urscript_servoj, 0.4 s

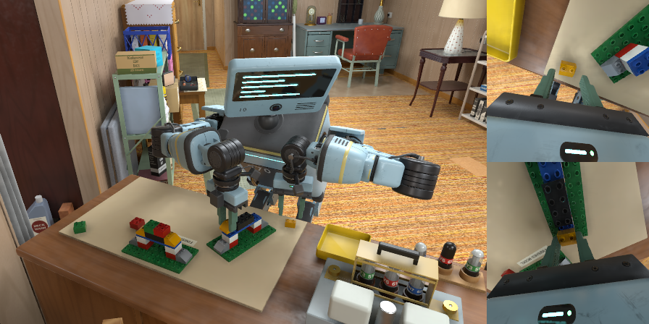R joints 143 2 -83 72 -80 102 -89, 554 38 92, 0 -1 -100, 34 94 -1, 30. L joints 149 45 -87 134 112 -92 103, 376 160 55, -1 -1 -100, 23 -97 1, 48. Torso joints 185. Base. Camera 1234 415 682, -80 -39 -46, -44 90 0
servoj([2.5039, 0.0404, -1.4419, 1.2552, -1.3899, 1.7770, -1.5447]) # right
rq_move(184) # right
servoj([2.6050, 0.7935, -1.5168, 2.3420, 1.9493, -1.6066, 1.7949]) # left
rq_move(143) # left
set_torso([0.185])
set_base([0.000, 0.000, 0.0000])

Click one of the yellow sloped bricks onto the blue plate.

servoj([2.4902, 0.0547, -1.4442, 1.3160, -1.3962, 1.7571, -1.5024]) # right
rq_move(252) # right
set_base([0.000, 0.000, -0.0001])
